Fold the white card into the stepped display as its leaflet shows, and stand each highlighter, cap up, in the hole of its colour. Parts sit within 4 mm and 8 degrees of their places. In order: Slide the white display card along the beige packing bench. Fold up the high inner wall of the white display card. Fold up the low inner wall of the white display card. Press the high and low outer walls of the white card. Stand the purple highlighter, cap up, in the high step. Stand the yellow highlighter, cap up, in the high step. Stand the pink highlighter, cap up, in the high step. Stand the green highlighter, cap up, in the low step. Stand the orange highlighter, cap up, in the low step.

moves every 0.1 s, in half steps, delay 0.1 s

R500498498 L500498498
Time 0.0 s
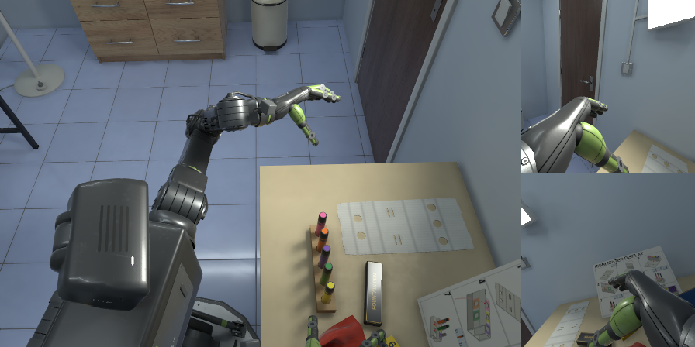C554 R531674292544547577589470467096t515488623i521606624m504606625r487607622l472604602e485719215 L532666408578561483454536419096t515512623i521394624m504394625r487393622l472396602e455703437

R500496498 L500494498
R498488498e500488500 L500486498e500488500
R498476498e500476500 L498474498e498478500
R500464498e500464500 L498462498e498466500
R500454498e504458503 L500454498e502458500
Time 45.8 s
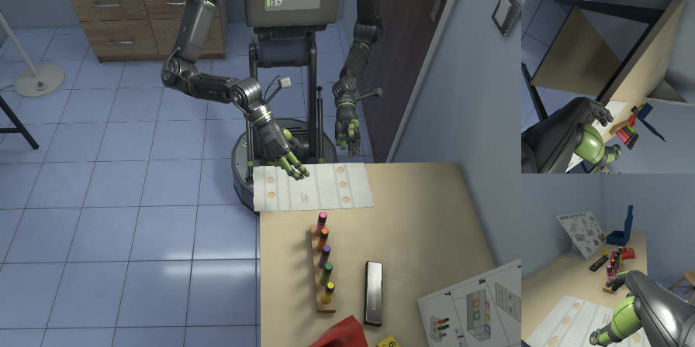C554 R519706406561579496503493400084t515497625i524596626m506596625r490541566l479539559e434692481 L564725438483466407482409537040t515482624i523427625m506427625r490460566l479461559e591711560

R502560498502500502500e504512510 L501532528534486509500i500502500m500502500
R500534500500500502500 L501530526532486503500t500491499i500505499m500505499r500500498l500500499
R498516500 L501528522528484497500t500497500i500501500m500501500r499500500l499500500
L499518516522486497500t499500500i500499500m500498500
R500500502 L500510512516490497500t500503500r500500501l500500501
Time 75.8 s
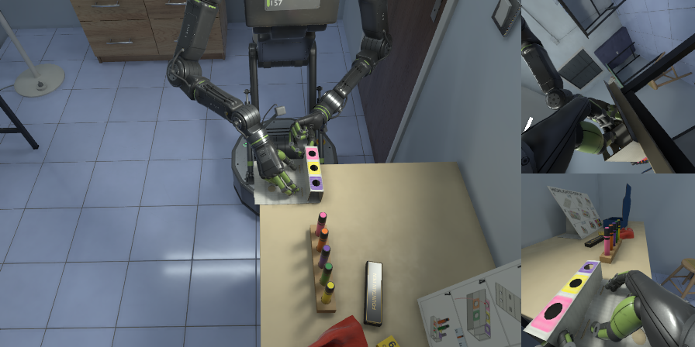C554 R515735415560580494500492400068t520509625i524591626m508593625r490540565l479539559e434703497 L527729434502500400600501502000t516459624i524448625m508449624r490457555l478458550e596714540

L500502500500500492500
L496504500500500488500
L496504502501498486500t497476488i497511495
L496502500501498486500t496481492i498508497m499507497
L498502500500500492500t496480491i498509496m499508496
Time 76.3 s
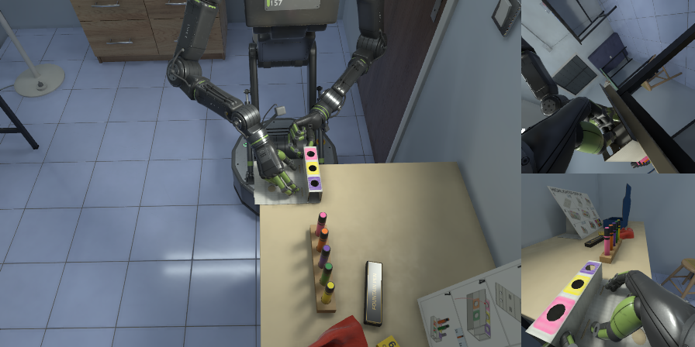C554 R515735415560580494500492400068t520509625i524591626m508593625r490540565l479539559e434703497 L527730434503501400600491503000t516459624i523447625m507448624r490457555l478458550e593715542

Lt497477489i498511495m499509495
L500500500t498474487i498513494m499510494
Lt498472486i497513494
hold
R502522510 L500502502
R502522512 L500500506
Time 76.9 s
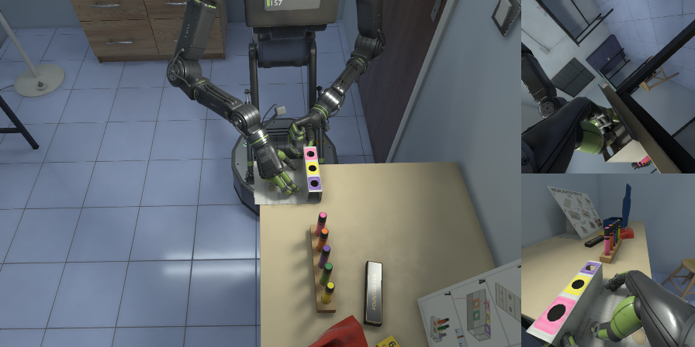C554 R515735415560580494500492400068t520509625i524591626m508594625r490540565l479539559e434703497 L527730434503500400599488503000t516459624i522447625m508449624r490457555l478458550e591715543

R501522516 L500500508
R499522518 L500500510
R499522516 L500500510
R500522512 L500500508
R500522510
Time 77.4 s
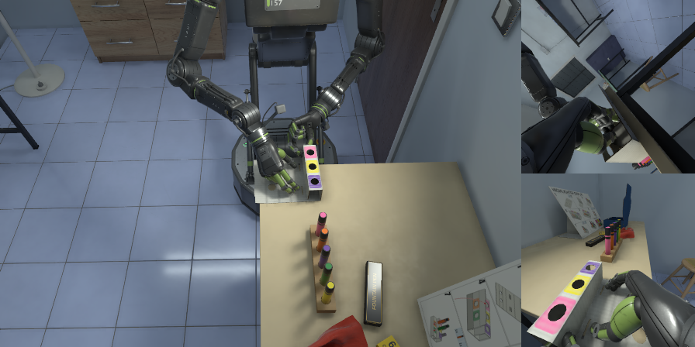C554 R516735416560580494501492400070t520507625i524591626m508594625r490540565l479539559e434703498 L527730435503500400599488503000t516459624i522447625m508449624r490457555l478458550e591715545

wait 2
L500500502t499485494i500507497m498505497
L502500500t500501500i500501500m500501500
L502500502t500502500i500498500m501498500
L502500504t500504500i499496500m501496500
Rt495495500m498497500 L501498514t499508500i500491500m501489500r500501502l500501501
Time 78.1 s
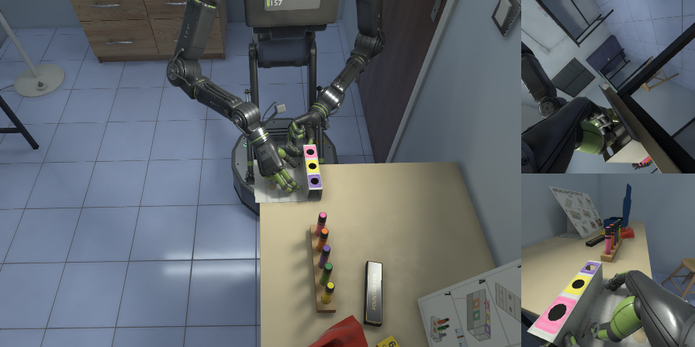C554 R516735417560580494501492400070t520508625i524591626m508595625r490540565l479539559e434704498 L527730436503501400599488503000t516461624i522446625m508448625r490457555l478458550e591715545

R500520508t495493500i500502500m498498500r500500501l500500501 L501496524t499502500i500497500m499496500
R498514508t495492500i500503500m498499500 L501496534500500502500t499506500i501494500m500492500r500502506l501502505
R498506506 L503494538502500506500t500506500i501494500m499494501r500501504l501501504
R498490504t493491499 L507486532505498514500t500507500i501493500m499492501l500500505
R498472502t494496499m498499500 L509476522509496522500t500506500i501495500r500502504l500501504
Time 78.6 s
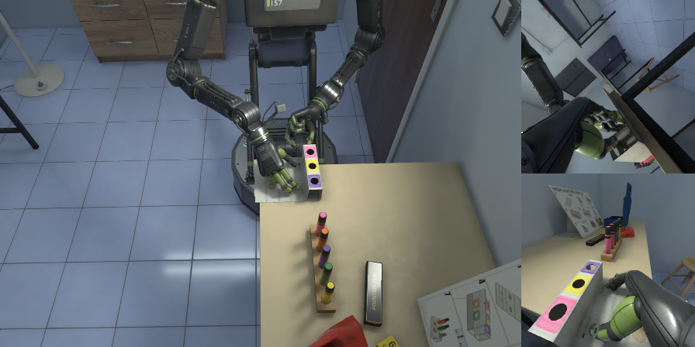C554 R516735417560580495501493400075t520504625i524593626m508596625r490540566l479539560e434703498 L527729443503501400599490503017t515469624i523437625m508437624r490459560l479460554e592714552

R494456498500496496500t498506500i500498500m499497500r500500499l500500499 L514468513513496529500t500505500i501495500m499495500l500501504
R486452497498490492500t501516500i500494500m500494500r500500497l500500498 L518464505517498535500t500505500i500495500m499495500
R474452499497484486500t501503500i500497500m500496500r499500500l500501500 L518462501519502533500t500506500i500494500m499495500r500500502
R464454499497482480500t501505500i500497500m500496500 L518462499521504529500t500506500i500495500m500495500
R458454496495484476500t500496500r500500502l500500501 L516464493523506527500t500505500i500495500m500495500r500499501e502498500
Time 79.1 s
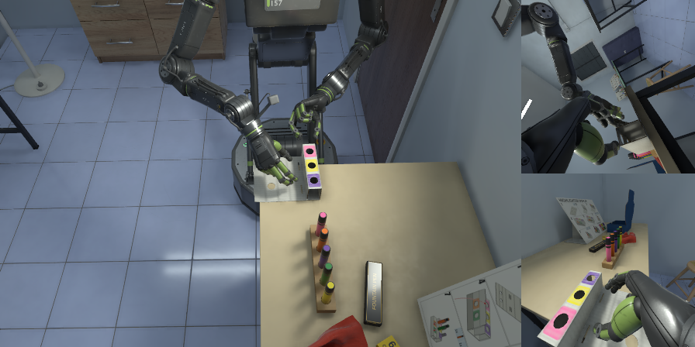C554 R511723417566575499508492401066t515509625i524589626m506589625r490540565l479539559e424696496 L531721446501517402598519504035t515478624i524428625m506428625r490461565l478461559e597711556

R456454498493490474500t500499500i500497500m500497500 L513468486523508525500t500505500i500495500m500494500r500499501e494504492
R454452498493498472500t500503500i500499500 L507470478525508525500t500505500i500495500m500495500l501500500e483510481
R454454500495506468500t500502500i500497500m500496500 L501474468527504525500t500505500i500495500m500495500e469516473
R456458502497516464500t500502500i500499500m500498500 L499476464529500527500t500505500i500495500m500496500
R458462504501522462500t500511499i500494499m500493499r500500498l501500498e470494543 L497478462531496531500t500505500i500495500m500495500e459516464
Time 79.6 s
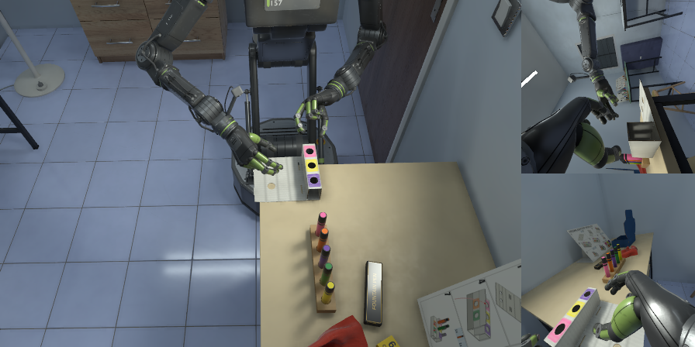C554 R499710416583555496507483402061t515510625i524586626m506585625r490540566l478539559e411689502 L532714441488539409591542506051t515486624i524420625m506420625r490460566l479461559e590714551

R463470517506524460500t500502500i500496500m500497500r499500500l501500500 L497478462537492537500t500505500i500496500m500496500e462514460
R469482529510524458500t500502500i500495500m500496501r500500501l500500501 L497478462540486540500t500505500i500496500m500495500e458512458
R476496545514524457500t500503500i500497500m500498500r500500501l500500501 L497480462543482538500t500505500i500495500m500495500e454512456
R482504555518524457500t500510499i500495500m500495500r500500497l500500498 L497482462543484532500t500505500m500496500e458508448
R486510561520524455500t500502500i500498500m500498500r500500499l501500500 L498488460543486526500t501505500i500495500m500495500e466504441
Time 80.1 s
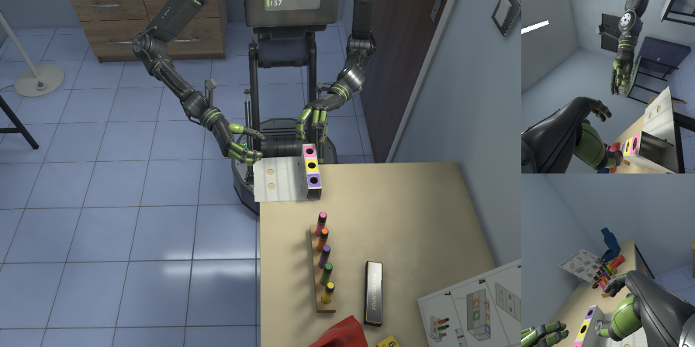C554 R491704421595525480482492402051t515515625i524581625m506580625r490540566l479539560e408692516 L531710431480562424572562531064t514492624i524414625m506413625r490460566l479461559e581717541

R488512564522526453500t500508498i500494499m500494499r500500498l500500499 L498494460541486522500t501505500i500496500m500496500e477500433
R490514564526532451500t499500500i500499500m500499500r500500502l500500501 L496500458543484522500t500505500i500495500m500495500e483498431
R490516562530536451500t500499500i500497500m500497500l500500501 L498502458545484524500t500504500i500496500m500496500e489494430
R494518554534538455500t500501500r500500501e679538633 L497500462543482524500t500504500i500496500m500496500e497490434
R500522544538540459500t500498500i500498500r500500501e684514605 L497502464539480522500i500497500m500497500e502488438
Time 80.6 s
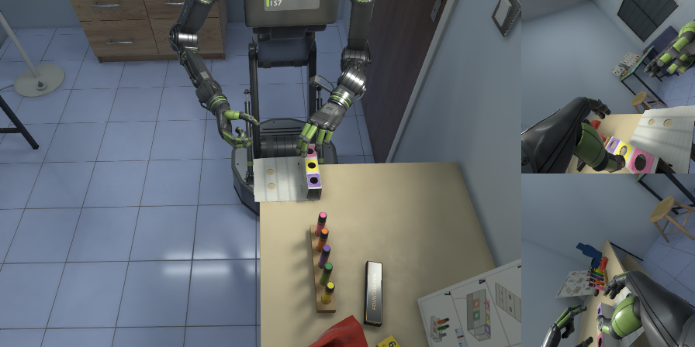C554 R486707439587488452457532415039t515521624i524575625m506575625r490540566l479539559e442709559 L530710420471584454549554568079t515500624i524406625m507406625r490460566l479461559e575716519

R501520530531532469500t500504500m500499500r500500499e626496565 L499502472529484515500e506490454
R500510512515514485500t500498501r500500501e527492523 L500500488514492509500e505494478
Re466496499 L498500498504498502500
R498500500500500500500e452498492
Re454496492
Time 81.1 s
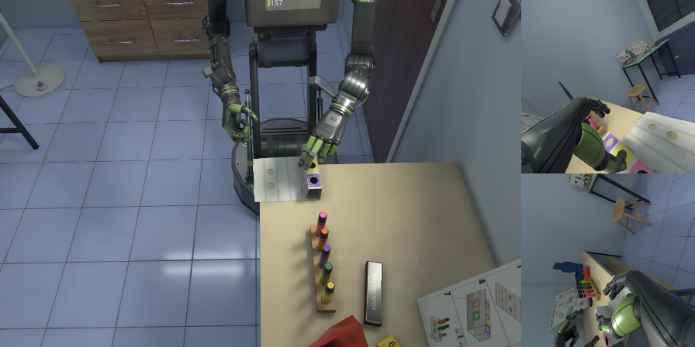C554 R486710443574483435451553431038t515521624i524574625m506574625r490540566l479539560e454709567 L529711416466588467537545581084t515502624i524404625m507404625r490460566l479461559e576715513

Re460496490
Rr500500499e464496491
Re466496491
Re468494489
Re468494489
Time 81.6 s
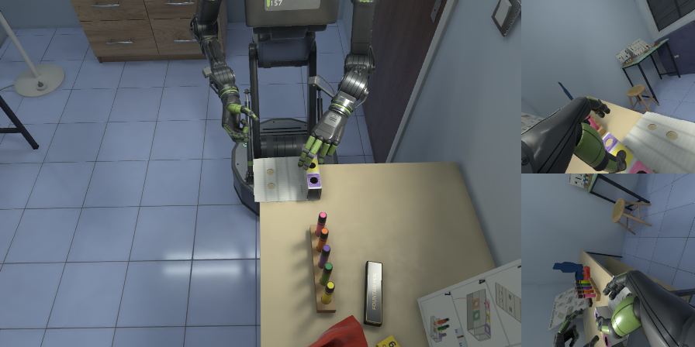C554 R486710444574483435451553431039t515520625i524574625m506574625r490540566l479539560e442707564 L529711416466588466538545581084t515502624i524404625m507404625r490460566l479461559e576715513

R502506504506506494500t500502500e490498500 L500500496506496502500e500498492
R507526514527522479500t500507499i500498500m500498500r500500499l500500499 L501506482526484511500e505490466
R511536522537530469500t500502500i500500501m501500500r500500501l501500500 L501510474537478517500e510482450
R509522514525520479500i500498500m500499500r500500501e551500522 L503506482526486513500e507488466
R504506504l500500501e488500496 Le502496490
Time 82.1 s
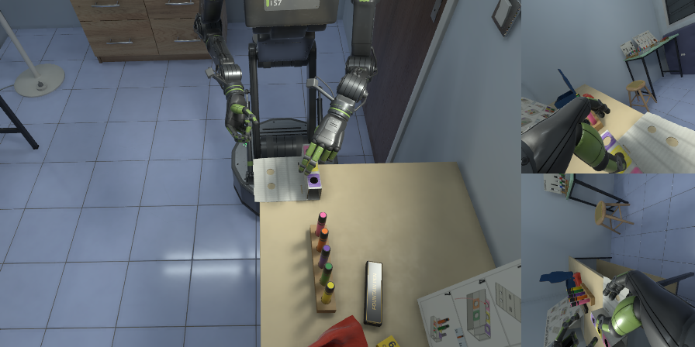C554 R486715446562485423451569447034t515524624i524573625m506573625r490540566l479539559e451707569 L528712413462590477527534590084t515502624i524404625m507404625r490460566l479461559e577713507

Re464500487
R500504504504504496500i500499500m500499500e482500493 L498500500504496500500e502498496
R508524512519522479500e553500516 L500512494524484509500e509490478
R519544519532540459500e623496533 L504524490541472516500e517482465
R523552521534552451500e647488530 L506524492539472516500e517484467
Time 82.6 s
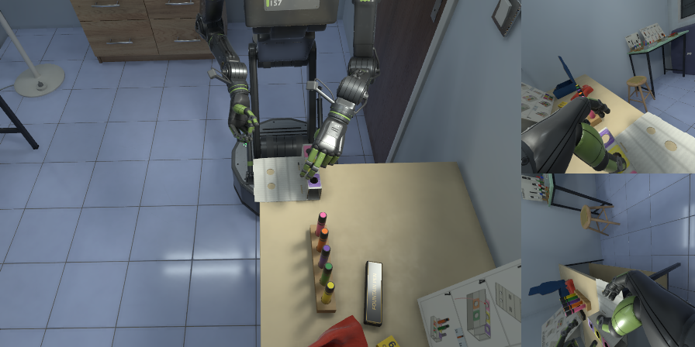C554 R487720448549488413456582464034t515522625i524572625m506572625r490540567l478539560e461707571 L528714412458590488516520597084t515502624i524404625m507404625r490460566l479461559e580710501

R517536515523540465500e610486514 L506518496528480511500e513490478
R508514506511518484500e550492506 L502508500514490505500e506496490
L498500500
R496498500
hold
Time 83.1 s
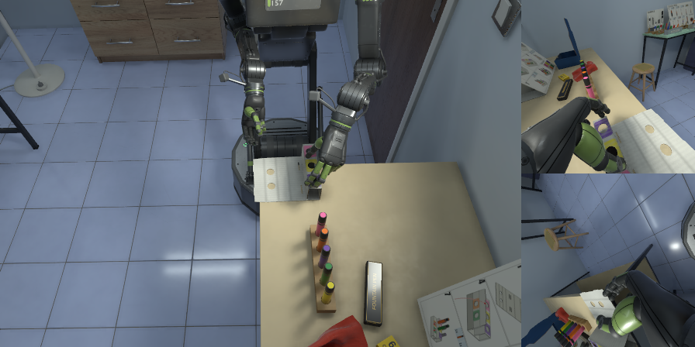C554 R489727450525494403468594485034t515522625i524571625m506572625r490540567l478539560e475705573 L529718411453588498503503600084t515502624i524404625m507404625r490460566l479461559e581709499

hold
L502500502
L504502506500498500500e512502506
L508504510e522502509
L506508508e522500507
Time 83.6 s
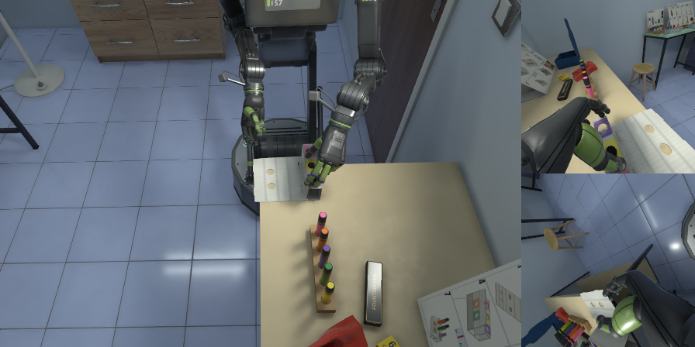C554 R489727450526493404468594485034t515522625i524571625m506572625r490540567l478539560e475705573 L529718412453588498502503600084t515502624i524404625m507404625r490460566l479461559e582709499

L502510504e518498503
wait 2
L500504500m499500500
Lt499501500
L500506500m498500500
L500508500
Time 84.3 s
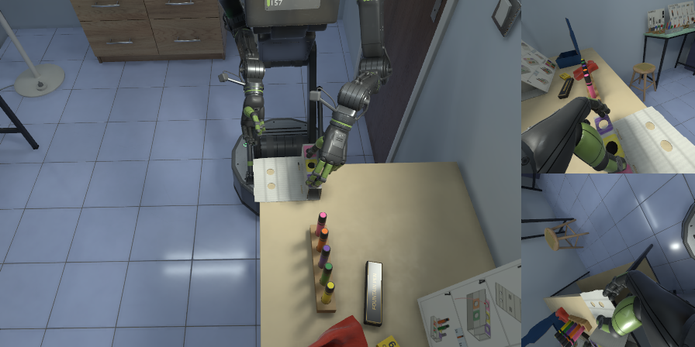C554 R489727450526493404468594485034t515522625i524571625m506572625r490540567l478539560e475705573 L530719413453588497502504600084t515503624i524404625m507404625r490460566l479461559e586709500

L500512500
L500514500
Lm498499501
L500514502t499500501
hold
hold
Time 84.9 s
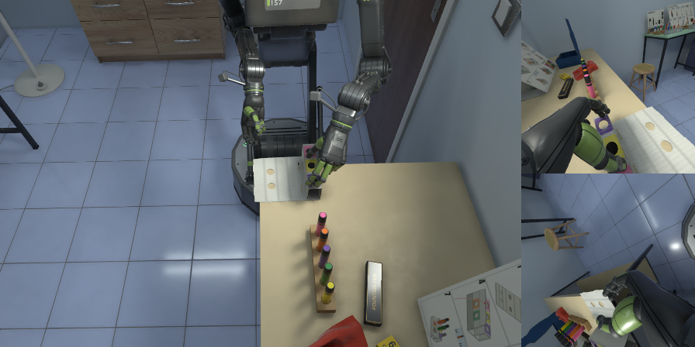C554 R489727450526493404468594485034t515522625i524571625m506572625r490540567l478539560e475705573 L530719413453588497502504600084t516503625i524404625m507404625r490460566l479461559e586708500

hold
Lt499499500i500502500m499501500
R502498498 L500516502t499495501i500504501m499503500r500500498l500500498
R508494496498496498500 L500518502t499490501i500506501m499505500r500500497
R516490495494492496500e494502498 Lt499491501i500504501l501500497
R524486493490488496500e496502498 Lr500500497
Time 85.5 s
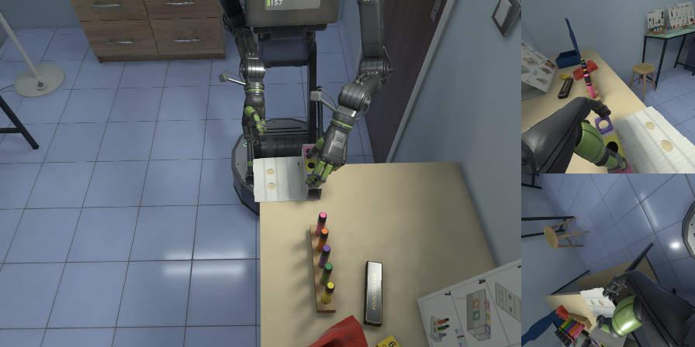C554 R490726450528492404469594483034t515522625i524571625m506572625r490540567l478539560e475705573 L530719413453588498502504600080t516502625i524409626m507404625r490460564l479461558e586708500

R532480491488486494500e494504496 L498516500500498500500r500500497l501499497
R540474490486484489500e490506494 L498518500t499493501r500500497
R544466490484480487500e488506492 Li500499500r500500497l500500498
R546460490480478487500e486506491 Lt499493500m499503500r500500497l500500498
R546452492477480485500e482508489 Lt499494500l500500498
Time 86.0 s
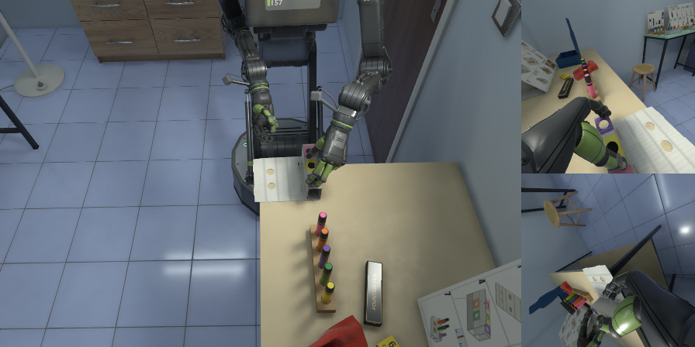C554 R503717448542474413484592465034t515522625i524571625m506572625r490540567l478539560e472707571 L530719413452588497502504600080t516502625i524409626m507405625r491460559l479460554e586709500

R544446496473480483500e480508489 Lr500499498l500499498
R540442500471482483500e480508487 L498516502i500499500m499502501
R534438501469486481500e479510485 Lt499496501i500498500m499501501r499498500l500499500
R524434503469490479500e477510483 Lt499497500i500497499l500500501
R514434505471494479500e475510483 L498518500t499498500m499500500r499500502l500500502
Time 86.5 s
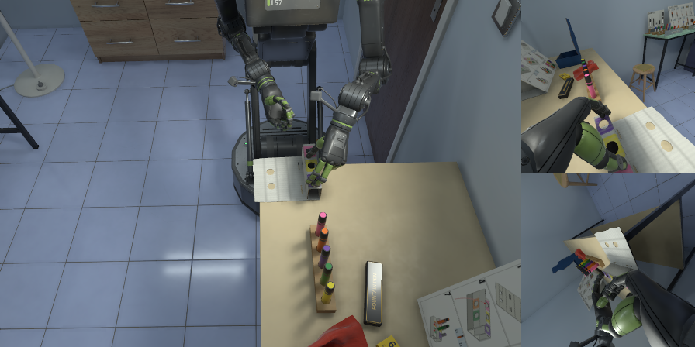C554 R513699449546444431506580440034t515522625i524571625m506572625r490540567l478539560e468709568 L530719413452588497502504600081t517502625i524407626m507405625r490458558l479459552e586709500

R502438504473498477500e475508481 Lr500500503l500501503
R492446502475504477500e475508481 Lr500501503
R480456499479510477500e475508481 Lt498498500i500499500l501501502
R470470497487516477500e475508481 Lr500501502l501500502
R464482495493518478500e475508479 Lm499499501r500500502
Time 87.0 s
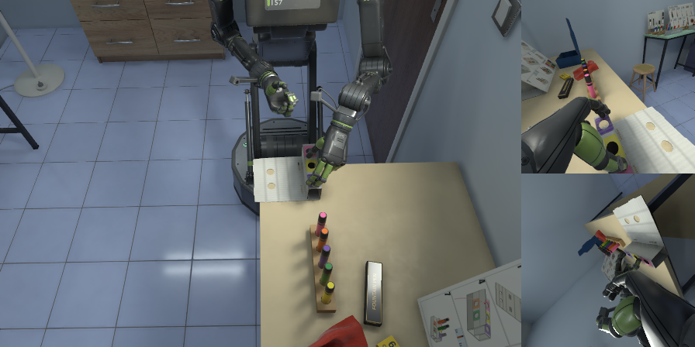C554 R510685450530424442516564425034t515522625i524571625m506572625r490540567l478539560e463711564 L530719413452588497502504600083t517503624i524405626m508406625r490459561l479460556e586709500

R460498490501522480500e475508479 Lr500500502l500500502
R458512486507524484500e475506479 Lt498498501m499498501
R461528484514524489500e477504479 Lr500500501
R463540485522522491500e477504481 Lt498499500r500500501
R467552485530520495500e479504481 Li500499500
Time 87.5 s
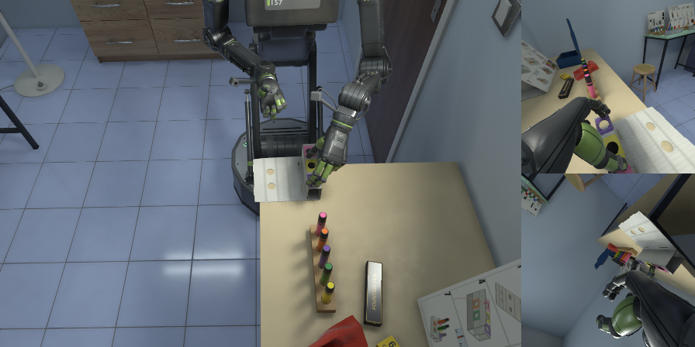C554 R498688447505425434508566426034t515522625i524571625m506572625r490540567l478539560e456712558 L530719413452588497502505600083t517503625i524405626m508406625r490459564l478461558e586709500

R472562487534518499500e481504481 Ll501500501
R478570491536514501500e483502483
R484572495538512505500e483502483 Lr500500501
R490574502542508508500e483502483
R494574506542504510500e485502485
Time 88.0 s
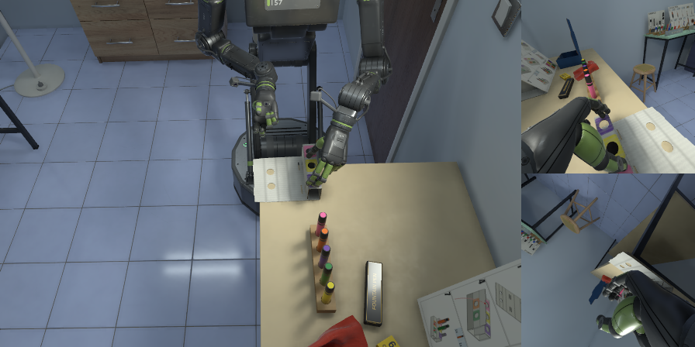C554 R492708444496451413497587451034t515522625i524571625m506572625r490540567l478539560e450713553 L530719413452588497502505600084t517503624i524404626m508406625r490459565l479461559e586709500

R498570508540500510500e485500485
R500564512538498509500e487500485
R501558514534498509500e488500488
R501552514530496509500e490500490
R501544514526494509500e490500492
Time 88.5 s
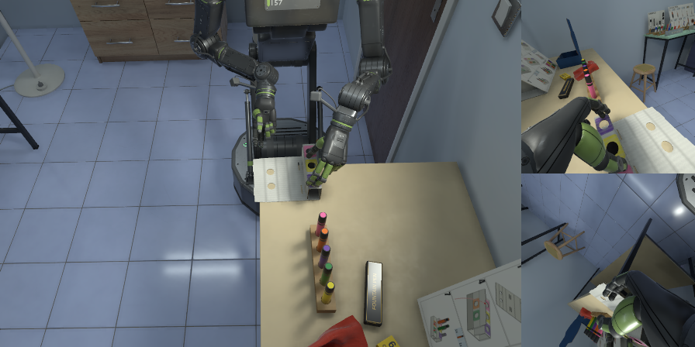C554 R491727448499483401488598483034t515522625i524571625m506572625r490540567l478539560e446713549 L530719413452588497502505600084t517503624i524404626m508406625r490459565l479461559e586709500

R501536514522494507500e492500494
R502526512518496505500e494500494
R502516506512498504500
R500508502
R500502500502500500500
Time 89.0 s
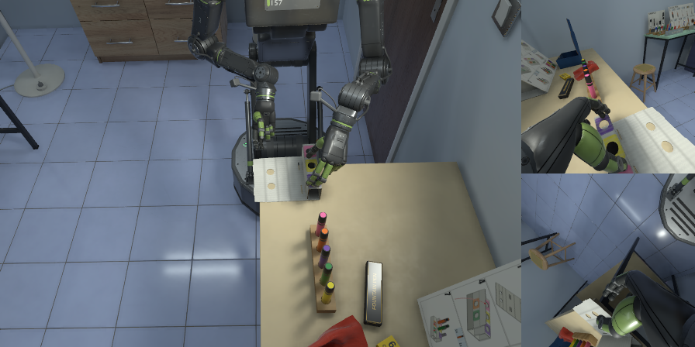C554 R492736451503499400482598499034t515522625i524571625m506572625r490540567l478539560e444713548 L530719413452588497502505600084t517503624i524404626m508406625r490459565l479461559e586709500

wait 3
R500500498
hold
R500502496
hold
R500500496
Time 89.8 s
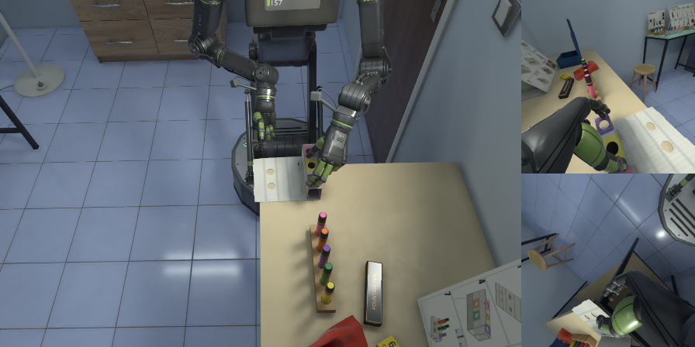C554 R492736451503500400483598499034t515522625i524571625m506572625r490540567l478539560e444713548 L530719413452588497502505600084t517503624i524404626m508406625r490459565l479461559e586709500

hold
hold
R498502492t500502500i500499500r500500499
R497506484t501507499i500497500m500498500r500500498l500500499
R495510474t500504499i500498500m500499500r500500499
R493512466t501511498i500494499m500495499r500500498l501500498
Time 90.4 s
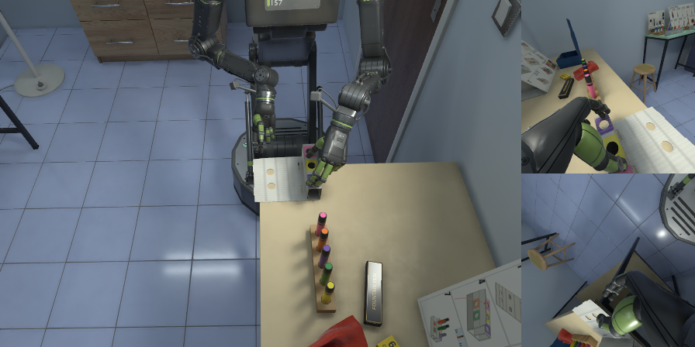C554 R491737448503500400483598499029t515526624i524570625m506571625r490540565l478539559e444714546 L530719413452588497502505600084t517503624i524404626m508406625r490459565l479461559e586709500

R495510462t500502500i500495500m500496500r500500501l501500500
R497508464t500501501m500496501
R499504464t499500501i500497500m500497501l500500501
R499500466i500497500m500496500
R501500472t500505499i500497500m500497499r500500499
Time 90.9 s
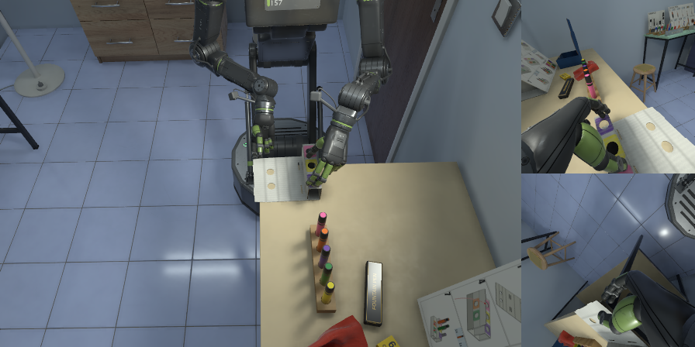C554 R491739439503500400483598499019t515530624i524564625m506565626r490540566l479539559e446715540 L530719413452588497502505600084t517503624i524404626m508406625r490459565l479461559e586709500

R501500480t501513496i499493498m500494497r500500497l500500498
Rt500503499i500499499m500498499r499500500l501500500
Rt501506498i500497499m500496499r500501499l500500498
Rt500495502i500502501m500502502r500500502l500500501
Rt500504499i500498500m500499500r500500499l500500499
Rt499497502i500499501m500498501r500500501l500500502
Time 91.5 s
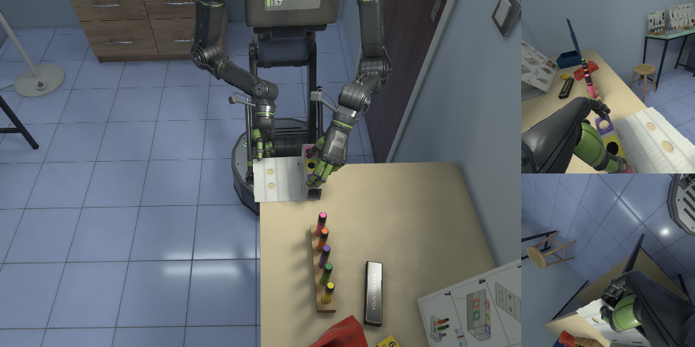C554 R491739435503500400483598499008t516537623i523559625m506561625r490540565l479539559e447716536 L530719413452588497502505600084t517504624i524404626m508406625r490459565l479461559e586709500

R500500498t499500502i500498501r500500501
Rt500499502i500498501m500497501
Rt500503500i500496500m500496500
Rt500505500i500494500m500496500
Rt500505500i500494500m500495500
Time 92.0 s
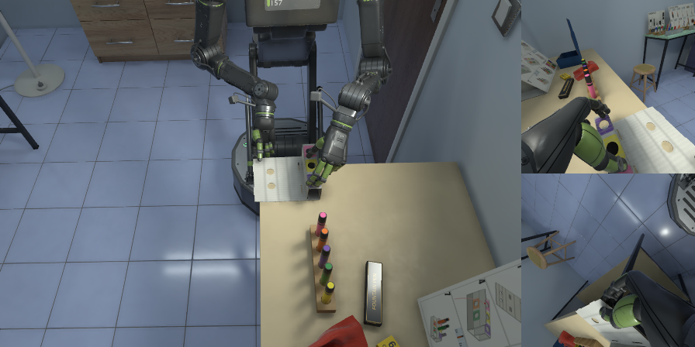C554 R491739435503500400483598499001t515539624i524555626m506555625r490540566l478539560e447716536 L530719413452588497502505600084t517504624i524404626m508406625r490459565l479461559e586709500

Rt500501500i500500499m500496500
Rt501509497i499495498m500497499r500500499l501500499
Rt502521491i498490495m499493495r500500497l501500497
Rt504530485i496484493m499489492
Rt504530485i496484493m499488493r500500497l501500497
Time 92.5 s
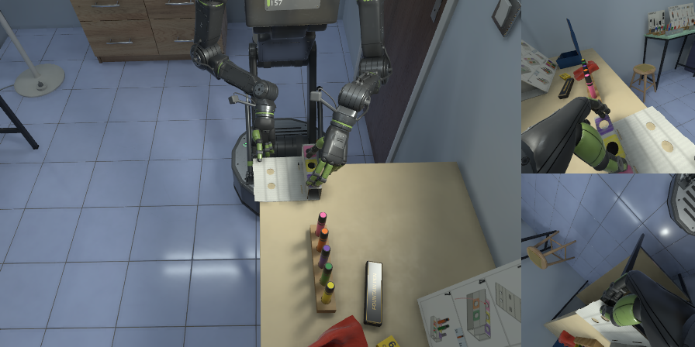C554 R491739435503500400483598499000t515542624i524554625m506553624r490540564l479539558e447716536 L530719413452588497502505600084t517504624i524404626m508406625r490459565l479461559e586709500

Rr500500497l501500497
Rt503528486r500500497
Rr500500497l500500498
Rr500500497l500500498
hold
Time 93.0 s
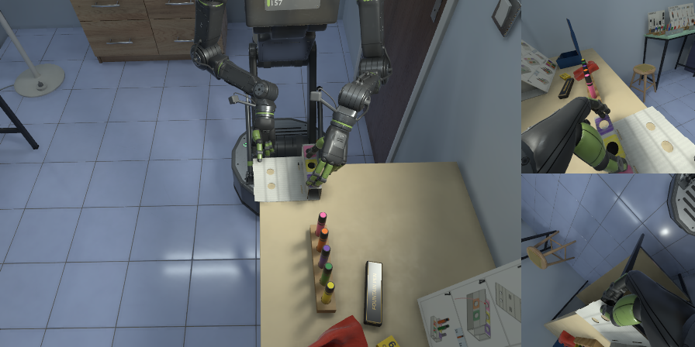C554 R491739435503500400483598499000t515542624i524553625m507552624r490540560l479539554e447716536 L530719413452588497502505600084t517504624i524404626m508406625r490459565l479461559e586709500

Rt503529485r500501498l500501498
hold
R498500500
Rr499501499l500501499
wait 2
R498498502500502508500r500501499l500501499
R498498502499502516500
R498496500501500528500e509502486
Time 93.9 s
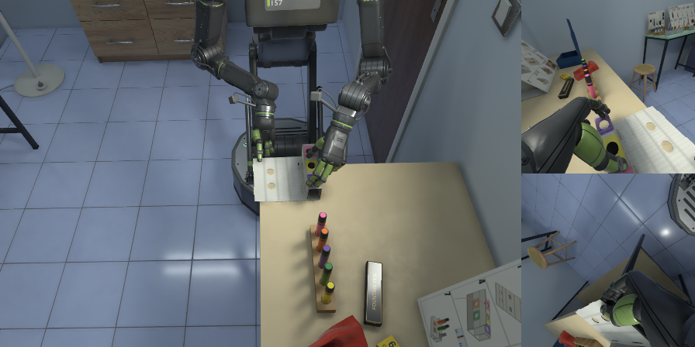C554 R491739435503500400481598499000t515542624i524553625m507552624r490541557l478541551e447716536 L530719413452588497502505600084t517504624i524404626m508406625r490459565l479461559e586709500

R498494500500500542500
R498492500498502552500
R500492502498502560500
R500490502499502564500e523502475
R502490500499500564500e517502473
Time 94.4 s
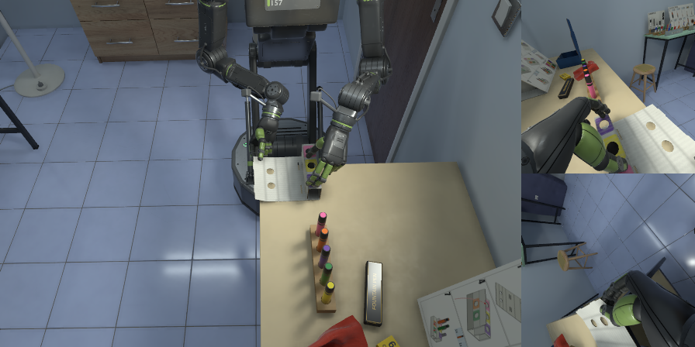C554 R491737435502500400444583499000t516541624i524554626m507551624r490542556l478542551e453717532 L530719413452588497502505600084t517504624i524404626m508406625r490459565l479461559e586709500

R502488500498500564500i496483492m498492495r500501499e517502477
R504488500498500564500e517500477
R508486500500500564500e517500477
R510484500500500562500t501529485i498480491m501495497e515500477
R514482501498500562500e513498476
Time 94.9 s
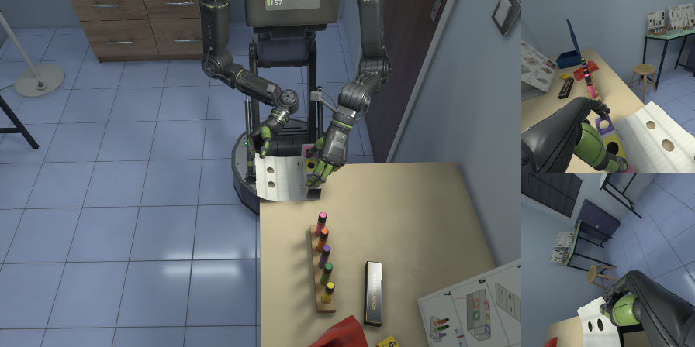C554 R492734436502500400407536499000t517542624i521557626m504549623r490543556l478542551e457717525 L530719413452588497502505600084t517504624i524404626m508406625r490459565l479461559e586709500

R518480501498500564500e511498476
R518480501498500562500t498529485i494482492e507498478
R518482501498498562500e503498480
R522482501498498562500e501496480
R522484501498500564500i491485493m498491496e499496480
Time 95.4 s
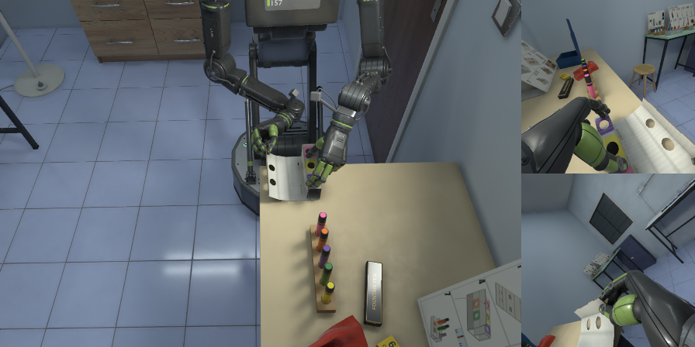C554 R496728436502500400403478498000t518542624i529553625m507552624r490543556l478542551e460716519 L530719412452588497502505600084t517504624i524404626m508406625r490459565l479461559e586709500

R524486501498500564500e497496480
R524490501498500562500e493496482
R526494501498500562500t501527486i498480491m500490495e491496484
R526496501498500562500e489496484
R524500501496502562500e491494484
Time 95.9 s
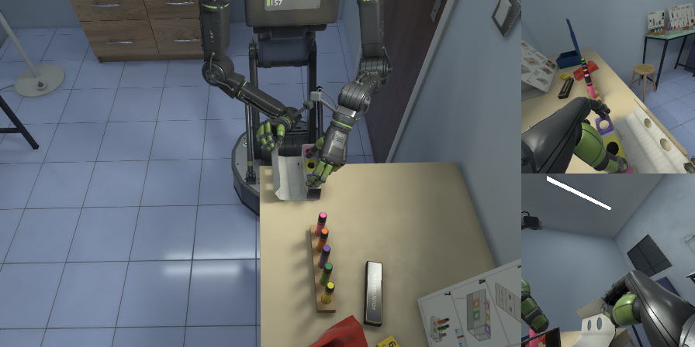C554 R503725436501500400432426499000t515543624i520555626m505552624r490543556l478542551e458715514 L530719412452588497502505600084t517504624i524404626m508406625r490459565l479461559e586709500

R524502501492502562500e491494482
R522502501488502560500
R520504501486502559500
R520508501486502561500
R518510501486500561500t499527486m500492496
